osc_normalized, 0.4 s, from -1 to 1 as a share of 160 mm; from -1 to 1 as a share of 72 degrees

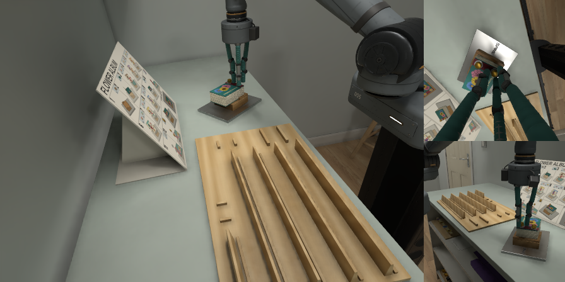R 393 -340 99, 0 0 -100, -95 -31 0, 22. Camera 606 514 461, -9 -81 -58, -98 17 -9

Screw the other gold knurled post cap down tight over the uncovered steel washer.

[0.002, -0.003, 0.006, -0.001, 0.000, 0.656, 0.65]
